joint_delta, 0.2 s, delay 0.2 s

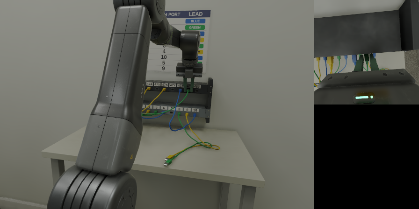R joints -13 33 56 3 69 -8, 694 85 1022, 35 12 -93, 34 -94 0, 18. Torso joints 313. Base. Camera -145 -244 1144, 84 50 -22, 51 -86 3

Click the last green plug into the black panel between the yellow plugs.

R500499502501495499510 B500500500
